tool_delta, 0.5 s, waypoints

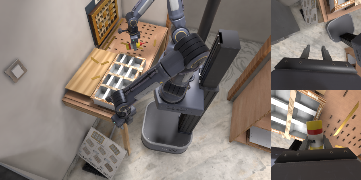R -18 896 994, 7 100 1, -13 0 99, 43. L -62 827 363, 0 100 1, 72 -1 69, 40. Base. Camera 1879, -1 83 56, 100 2 0

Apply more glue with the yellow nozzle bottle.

R496528503507475537492 L500500500 B500500500
